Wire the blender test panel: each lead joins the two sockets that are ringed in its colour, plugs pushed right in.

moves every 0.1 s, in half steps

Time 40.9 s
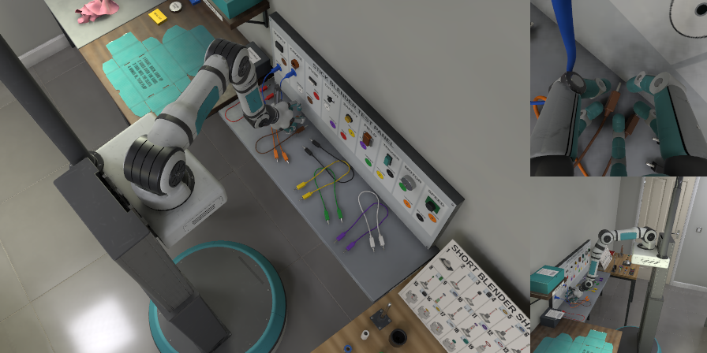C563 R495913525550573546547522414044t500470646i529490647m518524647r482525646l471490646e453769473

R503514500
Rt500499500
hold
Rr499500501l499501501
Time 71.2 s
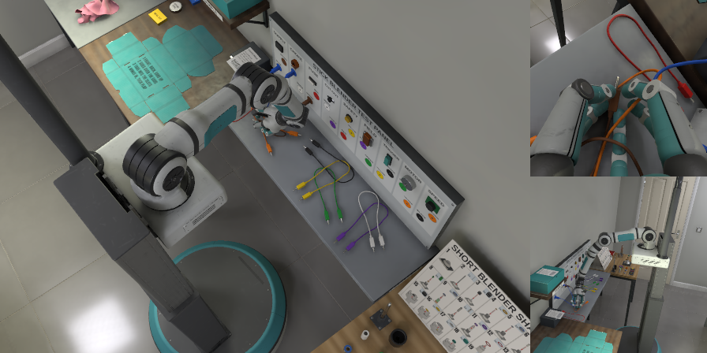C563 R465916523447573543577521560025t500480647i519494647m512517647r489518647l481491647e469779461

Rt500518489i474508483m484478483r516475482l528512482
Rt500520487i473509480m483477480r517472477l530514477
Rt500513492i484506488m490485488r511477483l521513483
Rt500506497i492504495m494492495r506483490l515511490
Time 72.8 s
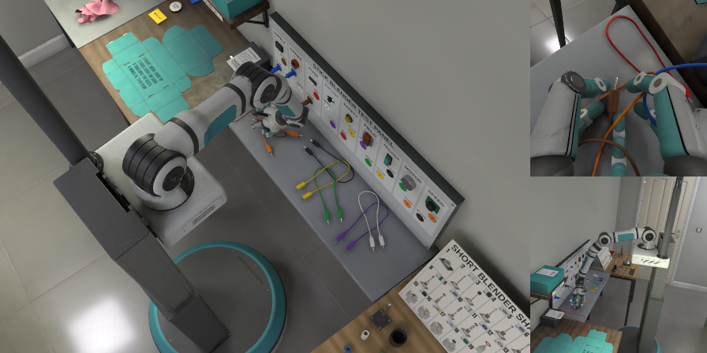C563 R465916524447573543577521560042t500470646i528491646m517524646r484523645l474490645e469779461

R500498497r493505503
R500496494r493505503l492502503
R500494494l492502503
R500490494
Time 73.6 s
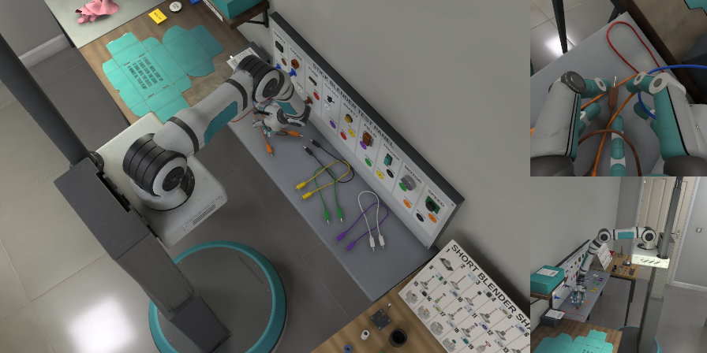C563 R467910521447573543578521560046t500470646i528491646m517524646r479527648l467492648e472772461

R510478482
R507482485
R503490490
hold
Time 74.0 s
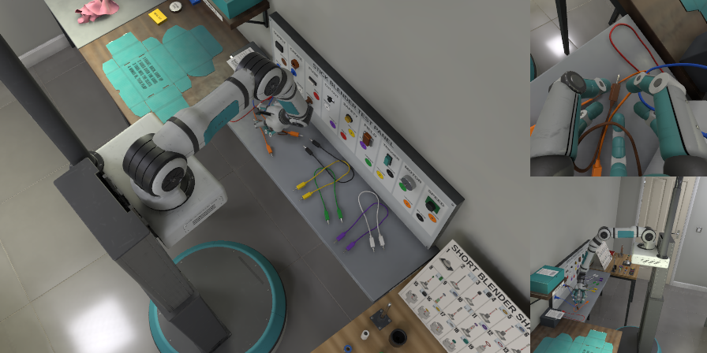C563 R468907518447573543577521560044t500470646i528491646m517524646r482525647l471491647e473768460

hold
hold
R496504505
R490510512501498498500
R485518518
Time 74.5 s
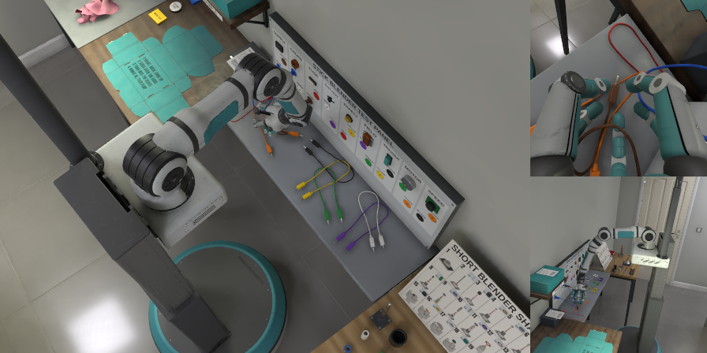C563 R467908520447573543577521560044t500470646i528491646m517524646r482525647l471491647e472770460

R483524520500498500500
R486524514500498500500
R489522509
R495518503
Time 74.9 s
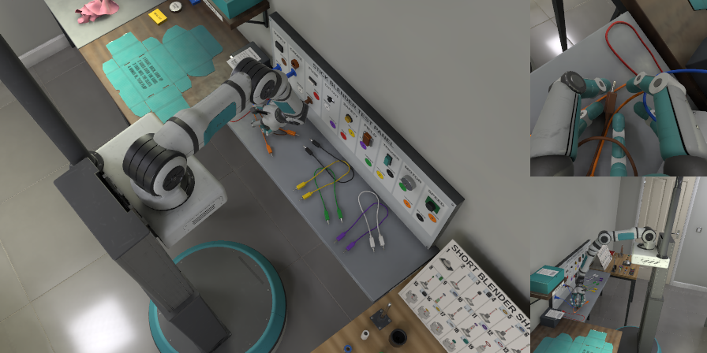C563 R464914524446573542576521561044t500470646i528491646m517524646r482524647l471491647e469776462

R497512500
R498504499
R498502499
hold
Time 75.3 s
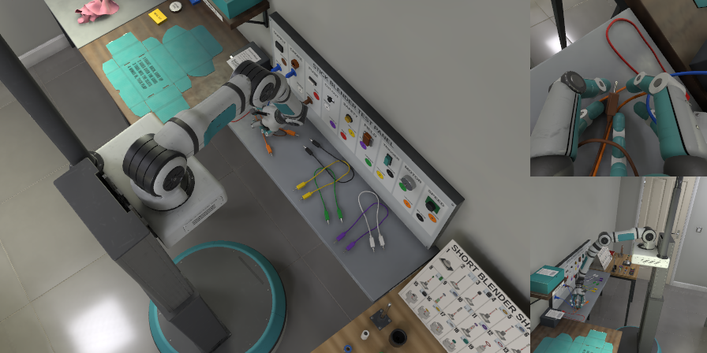C563 R464915524447573542576521561043t500470646i528491646m517524646r483524647l472491646e469778462

Rr499501500
Rr498501500
R498500499502498501500t500501500i499501500m500499500r500499500l500501501
R498504499502490501500t500505500i495502500m498496500r503496500l503502500
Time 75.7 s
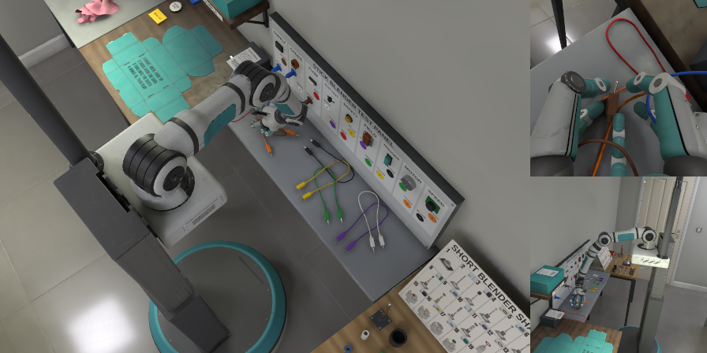C563 R464915524446573542576521562043t500470646i528491646m517524646r483523646l473490646e469779462

R498506499500484500500t500508500i492503500m495493500r505493500l507503500
R497504500500488500500t500510500i490503500m494491500r505493501l508504501
R496502502t500506497i491503496m495493496r504494497l507504497
Rt500515492i479507488m487483488r512483489l519508489
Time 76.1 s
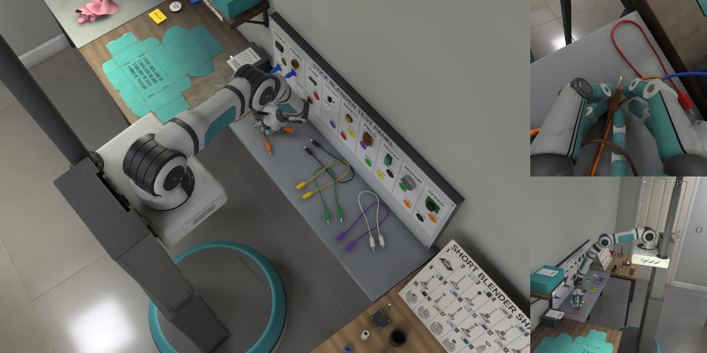C563 R464916525443573537571521567024t500480646i519494646m512516646r489517646l481492646e468782461

R497498500t500522486i470510478m482475479r518473478l530512478
Rt500521487i473509480m483477480r516472477l529513478
Rt500516490i480507485m487482485r513474479l526514479
Rt500510495i487505492m491488491r509480486l520512485
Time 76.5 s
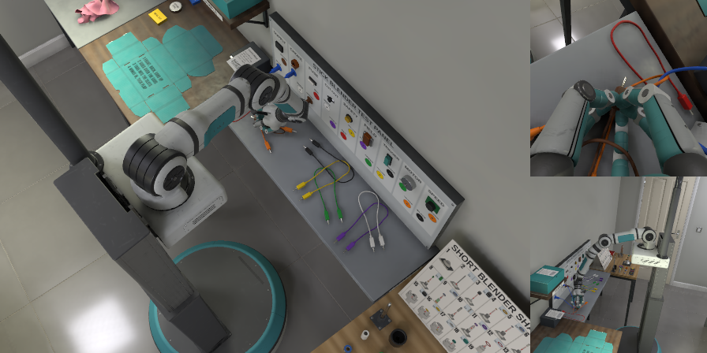C563 R463917525443573537571521567007t500489641i506497639m505508640r496514643l487491644e468782461

Rt500508496i490504494m493490493r507482489l518511487
Rm493489492r507482488
Rm493489493
Rt500508496i491504494m494491494r507483489l516510489
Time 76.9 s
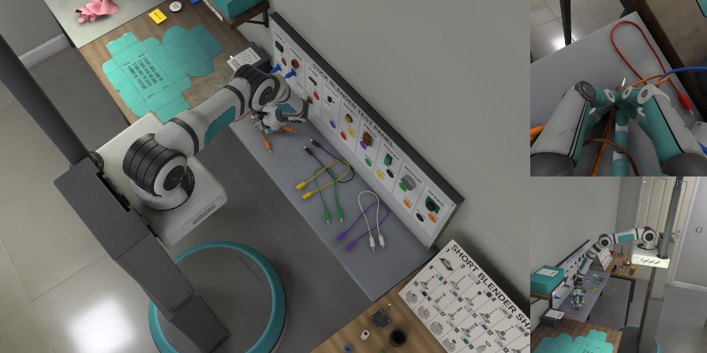C563 R463917525443573537571521567008t500489642i507497640m505508641r496514644l488491644e468782461

Rt500507497i492503495m494492495r506484491l514510491
Rt500506497i493503495m495493495r505485491l513510491
R500496497t500504498i495502497m497495497r504487493l511509493
R500492497t500502499i498501499m498497499r502489495l508508495
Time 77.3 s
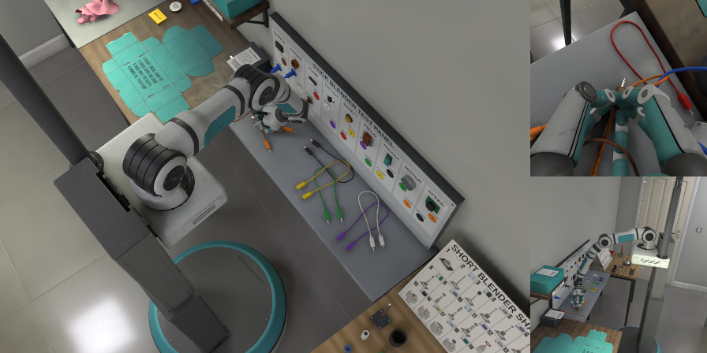C563 R463916525443573537571521567008t500488643i507497641m505508641r495514644l488491644e468782461

R498486496t500501500i500501501m500499500r501491497l506507497
R495482493t500500501i501500501m500500501r500492497l504506497
R491478492t500499501i502500502m501501502r499494499l503505499
R489474491t500499501i503500502m502502502r498495499l501505499
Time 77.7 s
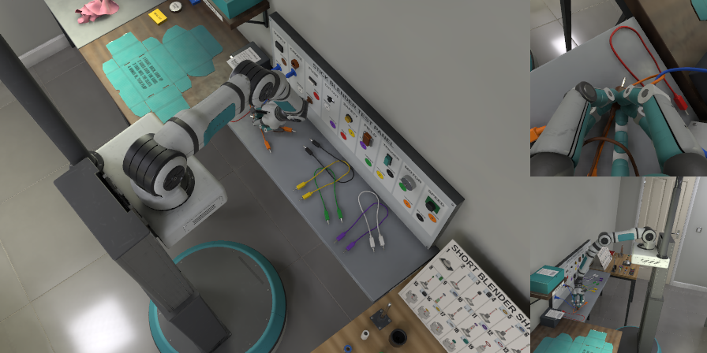C563 R462913524443573537571521567011t500487645i509496643m507509643r495515645l487491646e468777462

R489474491
R492478491t500496502i507498503m503504503r496500501l497503501
R494486492r495500501l496503501
Rm502503502r495499501l496504500
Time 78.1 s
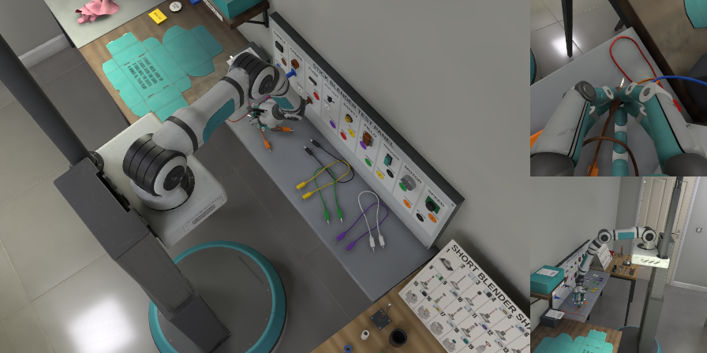C563 R461909523443573537571521567017t500484646i514496645m509512645r493516647l484492647e468772463

Rr495498500
Rt500499500r496497499l500504499
Rm501501500r497496499
Rl502504499
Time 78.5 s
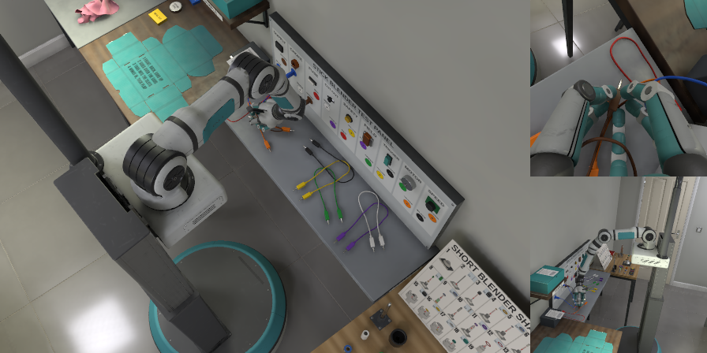C563 R460909523443573537571521567022t500482647i517495646m510514647r488517647l480493648e468772463

Rr499495499l503504498
Rl504505498
Rt500504500i497501500m498497500r501498499l502502499
Rt500504498i495502497m497495497r504493496l507503496
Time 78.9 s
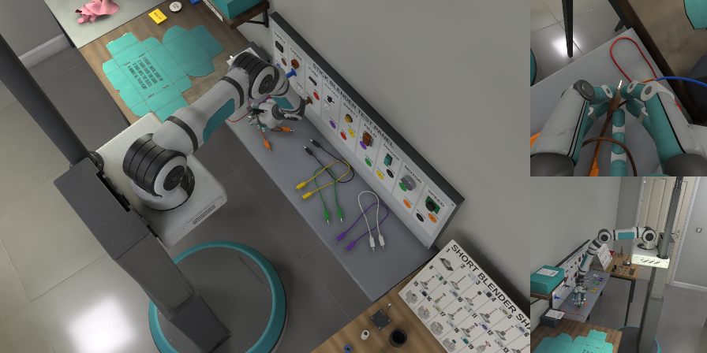C563 R460909523443573537571521567022t500482647i517495646m510514647r488517648l480493648e468772463

Rt500513493i483506490m489485490r512483489l520507489
Rt500521486i472509479m482476479r519472478l532512478
Rt500523483i469510474m481474473r519468471l535515471
Rm483476475l531516472
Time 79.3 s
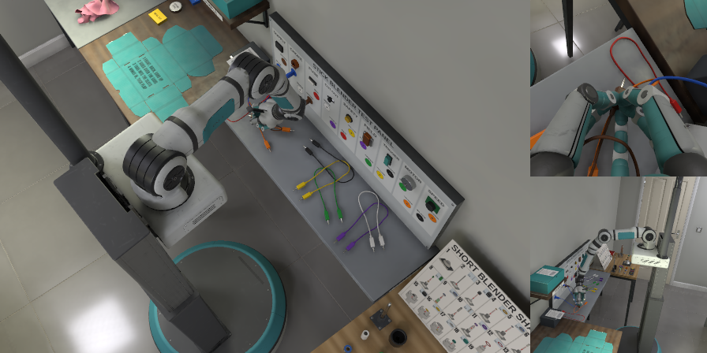C563 R460909523443573537571521567005t500491643i507498642m505507642r496513644l488491644e468772463

Rt500518487i476508479m485478478r515473476l528516475
Rt500513491i481506485m488482484r512477482l523514481
Rt500512492i482506487m489484486r510478484l522513483
hold
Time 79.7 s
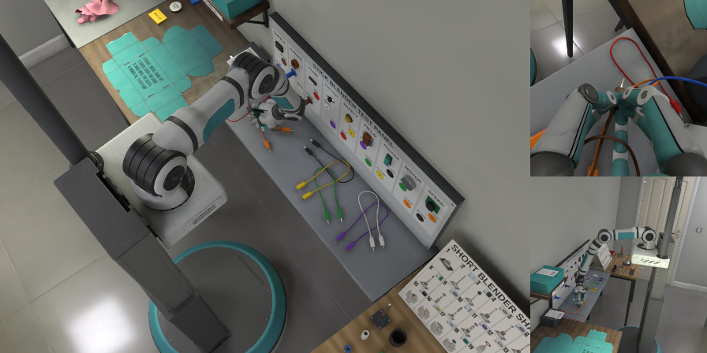C563 R460909523443573537571521567005t500491642i507498642m505507642r496513644l488491644e468772463

hold
hold
R491498495500506500500t500512492i482506487m489484486r511478484l521513483
R484500491500514500500i483506487m489484487l521513484
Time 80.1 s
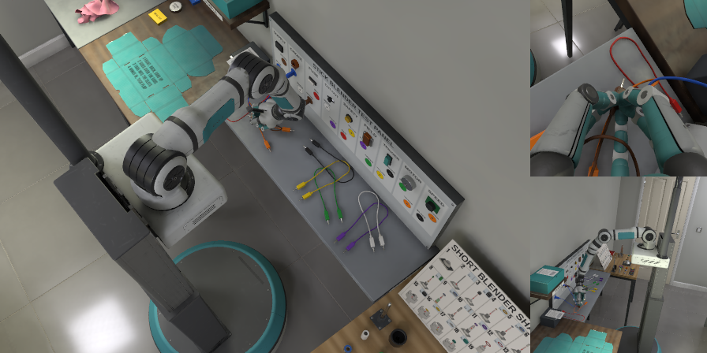C563 R460909523444573538572521566005t500491643i507498642m505507642r496513644l488491644e468771463

R473502488500520500500r510479484
R469504484500526500500t500511493i483505488
R464506483500530500500m490485487r510479485
R464506483501530498500l520513485
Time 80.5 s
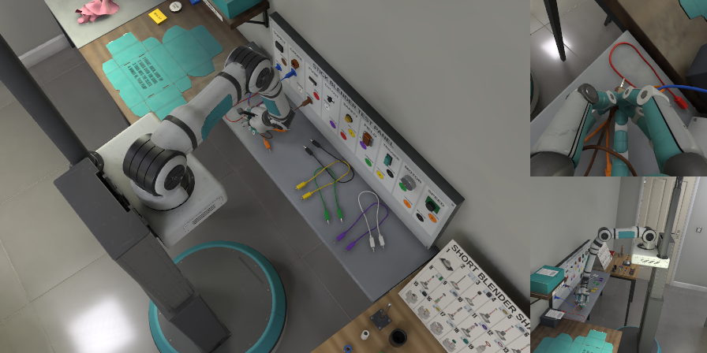C563 R455910521450573546581521554005t500491643i508498642m504507643r496513644l488491645e466767465

R469510484502524501500i484505488m490485488
R479514488500518500500t500511493i484505489m490486488r509480486l519512486
R491516492500510500500i485505489
R495514496t500510494m491486489
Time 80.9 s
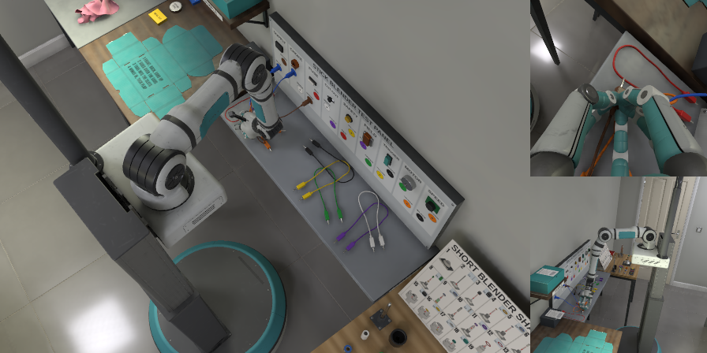C563 R449914519459573554589521540005t500491643i508497642m505507643r495513645l488491645e464768467

R498512496i485505490m491487489r509481487
R500508497l518512487
Ri486505490m491487490
Rt500509494
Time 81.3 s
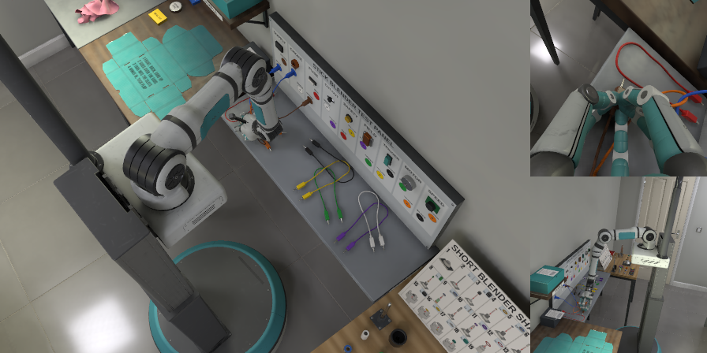C563 R449916518459573554589521540005t500491643i508497642m505507643r495513645l488491645e464770467

Ri487504491m492488490r508482488l517511488
Rt500509495m492488491
Rt500508495i488504492m492489491r508483489l517510489
Rt500502498i495502496m497495495r504490493l509507493
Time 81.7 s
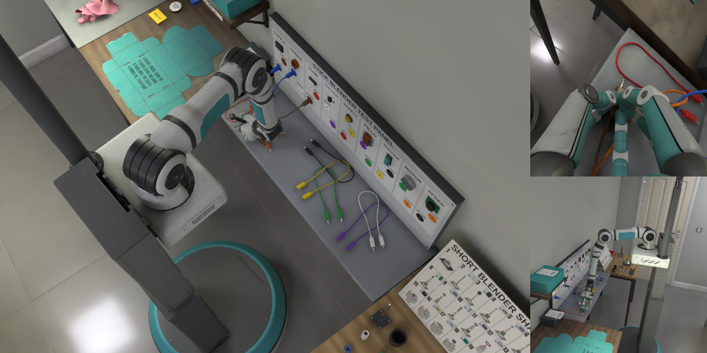C563 R449916518459573554589521540006t500491643i508497642m505507643r495514645l488491645e464770467

Rt500489502i509497502m506507501r495502499l495502499
Rt500481503i519494504m512516504r489510502l485499501
Rt500482503i519494504m512516504r488511502l484498502
Rr488510502l485499502
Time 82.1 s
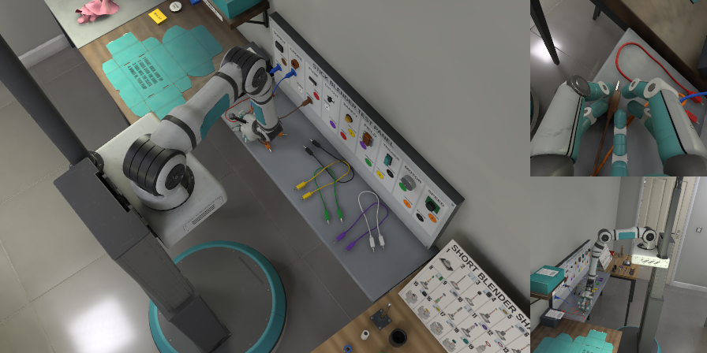C563 R449916518459573554589521540027t500477646i519494645m512516645r490519645l480491645e464770467

Ri506498501r490507501l493500501
Rr492506501l496501501
Rr493505501
Rr493504502l497501501
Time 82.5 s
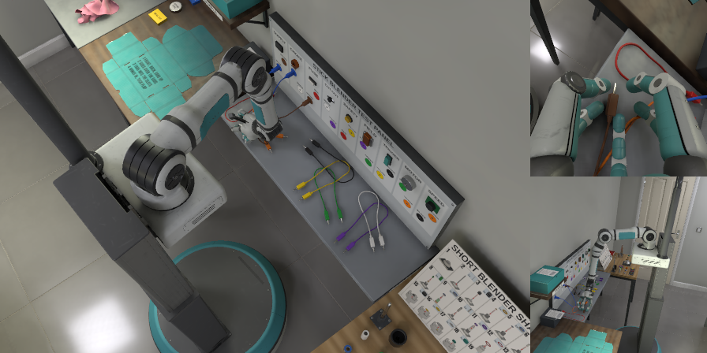C563 R449915519459573554589521540044t500470647i528491647m518524646r483525645l473490646e463770467

hold
R500500497r493504503
Rl496501501
hold
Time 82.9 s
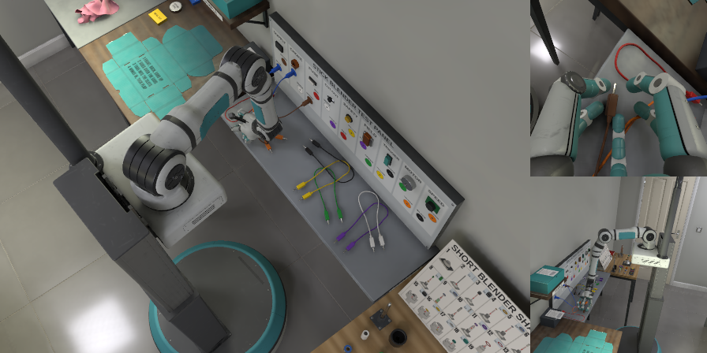C563 R449915519459573554589521540044t500470647i528491647m518524646r482525646l472491646e463770467

Rl497501501
hold
Rr494503503
hold
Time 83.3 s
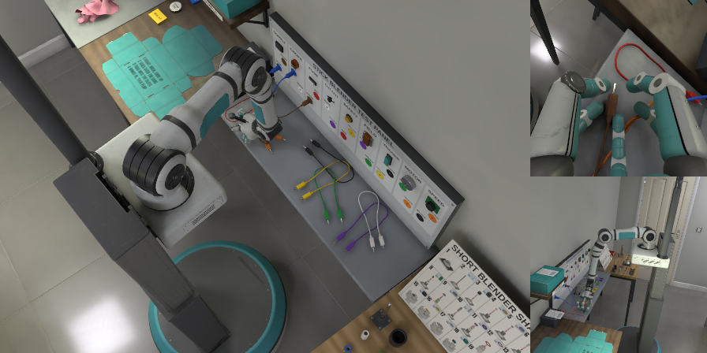C563 R449915519459573554589521540044t500470647i528491647m518524646r482524646l472491646e463769467

Rl497501502
hold
hold
Rl497501501
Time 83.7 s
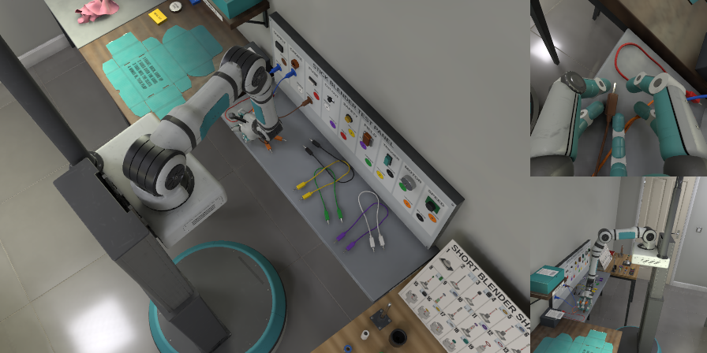C563 R449915519459573554589521540044t500470647i528491647m518524646r482524647l472491647e464769467

hold
R498504499500498500500t500503500i497501500m498497500r501498500l504502500
R498508499500496500500t500507500i493502500m496495500r504494500l508503500
R498508499502494501500t500510500i490503500m494492500r506492500l506502500
R497504500t500505500i495502500m497496500r502496500l505502500
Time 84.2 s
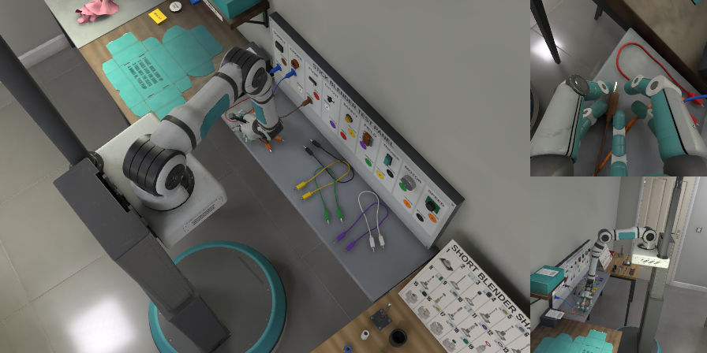C563 R449916519458573553588521542032t500476647i523492647m515520647r487519646l479492647e464771467

Rt500505500i495502500m497496500r502496500l500501500
Rt500503499i496502498m498497498r502496498l504503498
R500500500t500511495i485505492m491487492r508486492l515506492
Rt500519489i474508483m484478484r515476483l527510483
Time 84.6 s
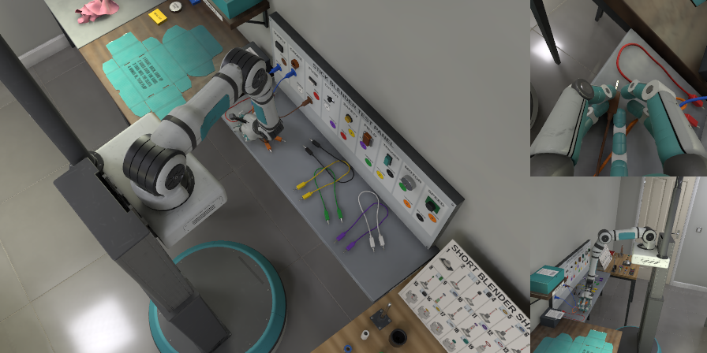C563 R449917519457573553588521543019t500483645i515495645m510514644r491516645l483492646e463771467

Rt500522485i471509477m482475478r518472476l531513476
R500496497t500514490i481507486m488484486r512476482l523513482
Rt500509495i489505493m493490493r508482489l517512488
Rt500504498i494503497m496495497r504487493l511510493
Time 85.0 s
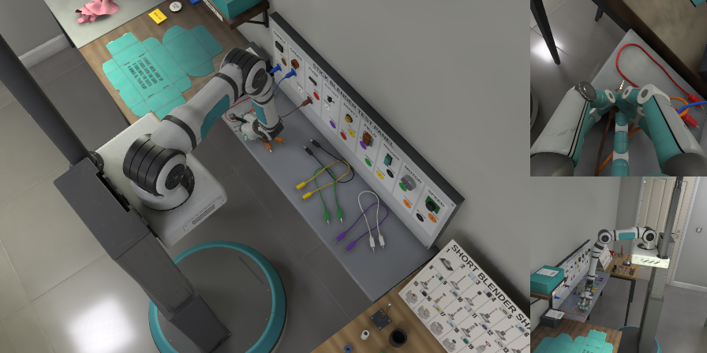C563 R449916519457573553588521543006t500489642i507497640m505507640r496513643l489491643e463771467

Ri495503497
Rt500504498i495502497m497496497r503488493l510509493
Rt500503499i497502498m498497499r502489495l508508495
Rt500501499i498501499m499499499r501491496l506507495
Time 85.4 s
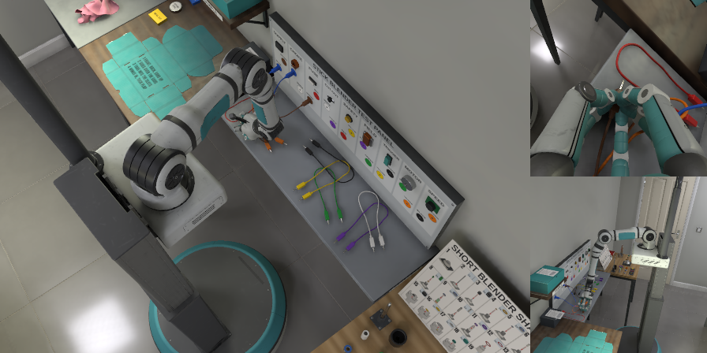C563 R449916519457573553588521543008t500488643i508497641m505508641r495514644l488491644e463771467

Rt500501500i500501500m500499500r500492497l505507497
Rt500501499l505507496
R501490496t500507496i491504494m495492495r505485491l513510491
R502480494t500514491i483507487m489485487r511478483l521513483
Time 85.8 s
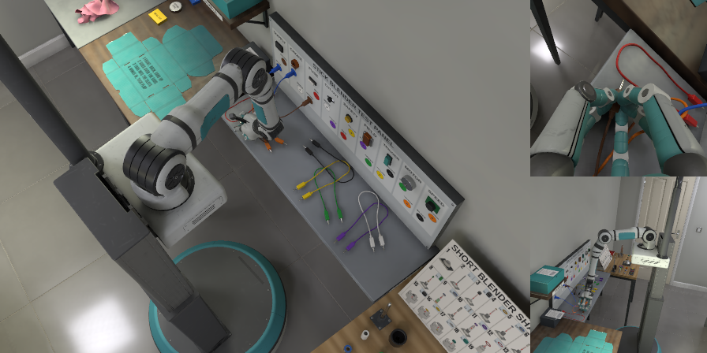C563 R449916519457573553588521543009t500487643i509496642m506508642r495515644l488491644e464771467

R504464493502502501500i482507486m489485486r511477482l522513482
R504450493503506503500t500513491
R501434496506510502500
R497420497509516505500t500509494i488505491m492489491r507481488l517512487
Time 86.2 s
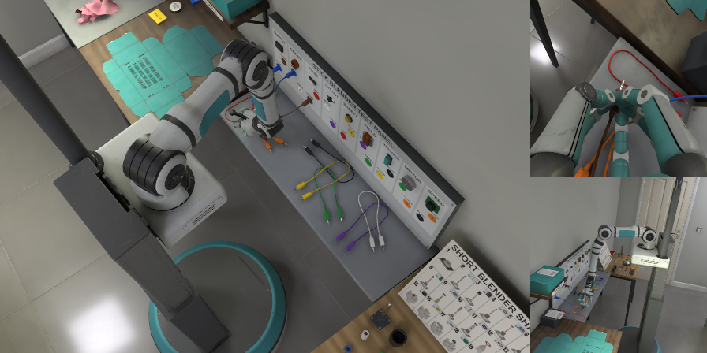C563 R450906518459571556590521539007t500489642i507497641m505507641r496514643l489491644e465761466

R493406502508522506500
R493400505508524506500t500511493i486505490m491488490r508480486l519512485
R492396506507524504500t500510494i487505491r508480487l518512487
R494396508506524502500t500513492i484506488m490486488r510478484l521513484
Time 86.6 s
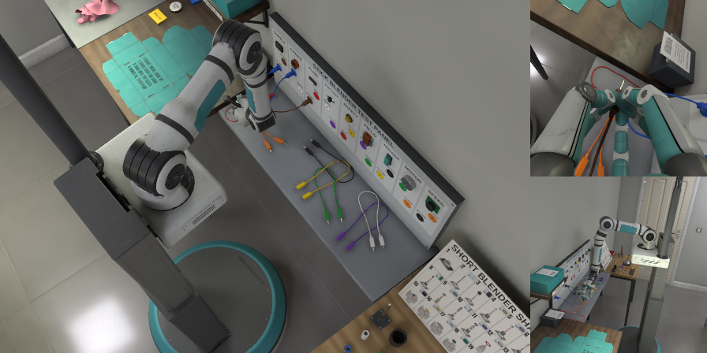C563 R449885520467567567594523524007t500489643i507497641m505507641r496514644l489491644e462742466

R495398506503524503500t500515490i481507485m488483485r512475480l524514480
R496404507502524501500t500517488i478508482m486481482r514473477l527515477
R499420510500526503500t500517488
R504440511500528506500
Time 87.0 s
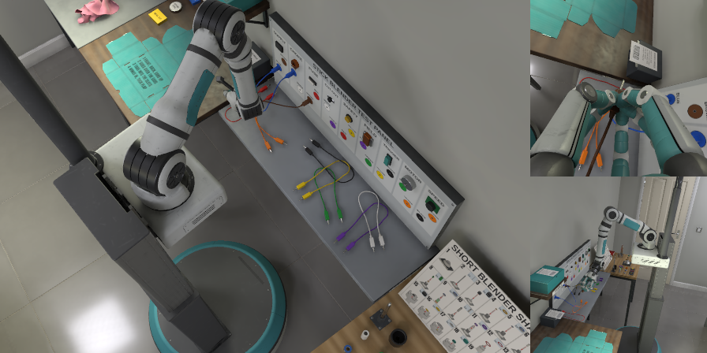C563 R448865522479565573597524507006t500490643i506497640m505507641r497513643l489491644e454723463

R508462512502530507500
R514480514502532507500r513473478
R517492514501534508500
R517498514501534511500
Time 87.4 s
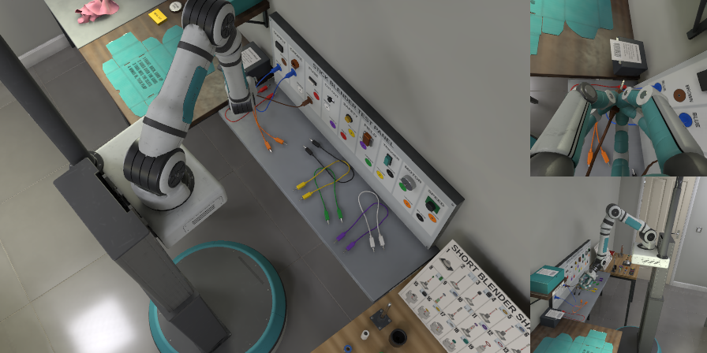C563 R451860525491564576595529487006t500490643i506498641m505507641r497513643l489491644e449719463

R517500517502534510500i480507483l526515478
R517500517502536510500m486481483
R517498517502536510500t500516489r513474479
R518498515502534510500
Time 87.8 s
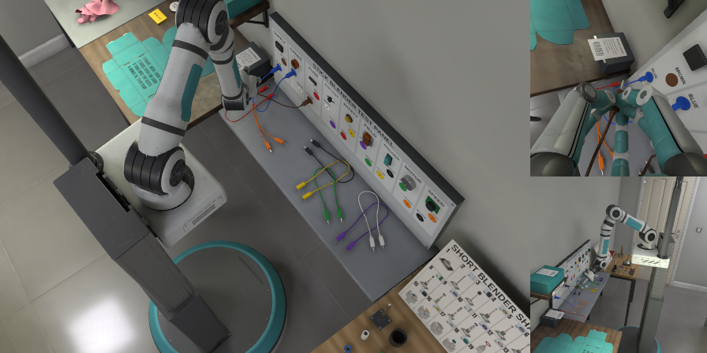C563 R456860530507563577584538461006t500490643i506497641m505507641r497513644l489491644e445720466

R518498515502534510500i480507484m487482483
R518498515502534510500i481507484r512474479l525515479
R517498517499534510500t500515490i481507485m487483484r512475480
R517498517499534510500t500511493i487505490m491487489r509480486l519512485
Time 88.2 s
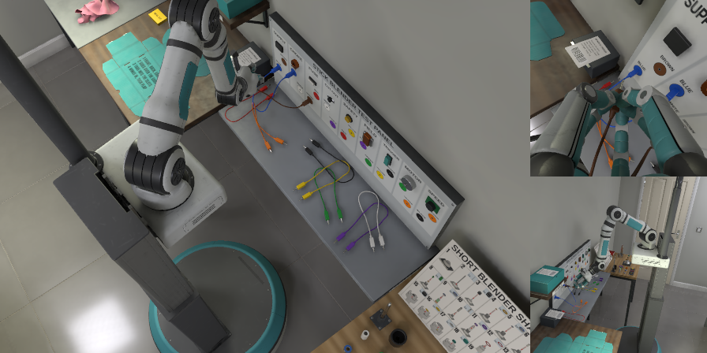C563 R460860534521563574569544442006t500490643i506497641m505507641r497513644l489491644e440721468

R517496517502534510500m491487490r508480486l519512486
R518498515502534510500t500510494i488505491m492489491r507481487l517512487
R520498517502534510500t500509494i489504492m493490492r507482488l516511488
R518498515502534510500t500510494m492489491r507481488l517511487
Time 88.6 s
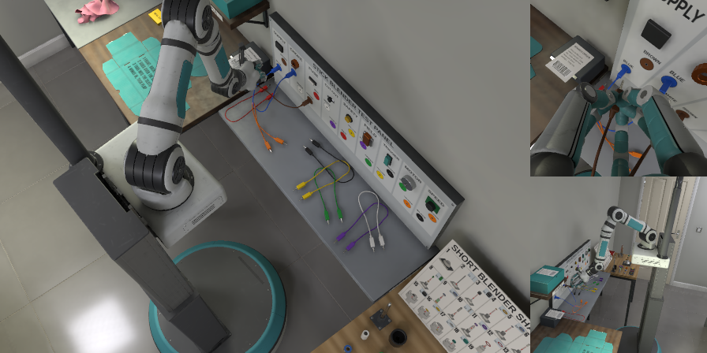C563 R464860538533564569551549430007t500489643i506497641m505507642r496514644l489491644e436721469

R517498517502534510500i487505491m492488491r508480487l518512487
R520502517501532508500t500512493i485506489m490486489r510478485l520513485
R521510518499526507500t500513492i484506488m490486488r510478484l521513484
R526518519500520506500i485506489
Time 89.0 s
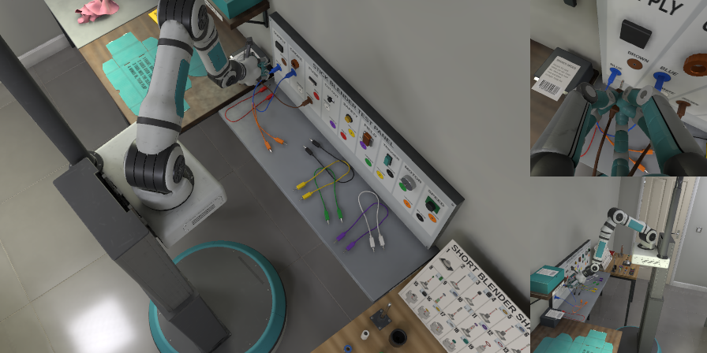C563 R469862542545567559527553420006t500489643i506497641m505507642r496514644l489491645e433724471

R527528518502512504500t500511493i486505490m491487490r509479486l519512486
R528532516t500510494i488505491m492489491r508481487l518512487
R524528512i489505492m492489492r507481488l517511488
R516520509500500500500t500509495i489504493m493490493r507482489l516511489
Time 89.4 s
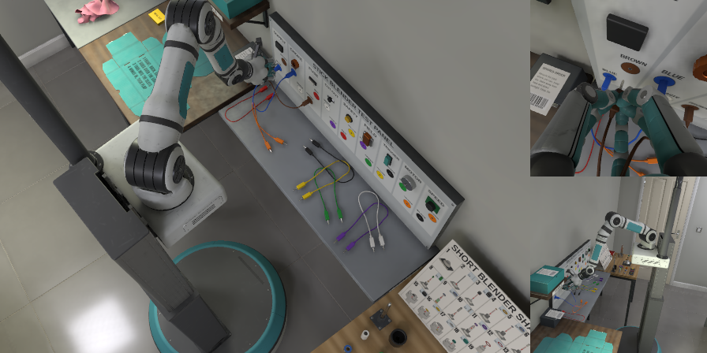C563 R475868547547567557522554419007t500489643i507497641m505507642r496514644l489491645e436731474

R507510504i490504493m493491493r506483489l515511489
Rt500508495i491504494m494491493r506483490l514510490
Rt500507496i492503495m495493495r505485491l513510491
Rt500506497i494503497m496494496r504486493l511509493
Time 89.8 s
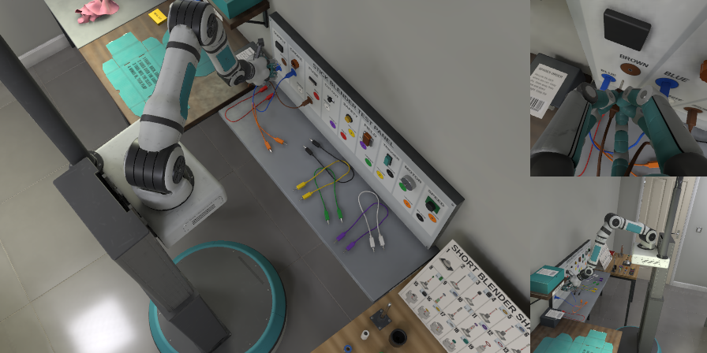C563 R476870547547568557522554419007t500489644i507497642m505508642r496514645l489491645e437733474

R503498497501500498500t500505497i495502497m497495496r503487493l510509493
R506498500505504491500t500505497i495502497m497496497r503488494l509508494
R510500501509510486500t500504498i497502498m498497498r502489495l508508495
R509500502507508488500t500503499i497502499m498497499r501489496l507507496
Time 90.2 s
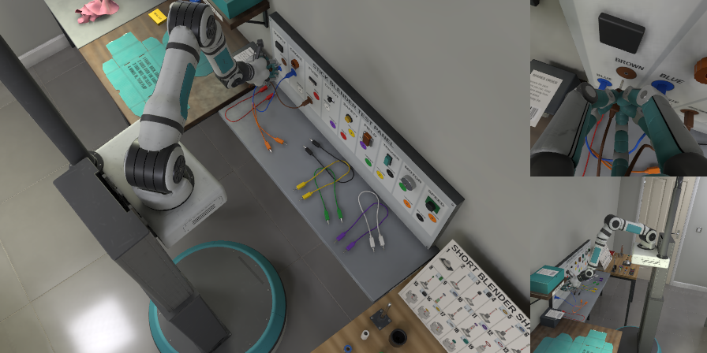C563 R478870548553562558522556420009t500488644i508497643m506508643r496515645l488491646e436735475

R510498503i498501499m498498499r501490496
R510496503t500502499i499501499m499498499r501491496l506507496
R510498503i500501500m500499500r500492497l504506497
R507498504t500501500i501500501m501501501r499493498l503506498
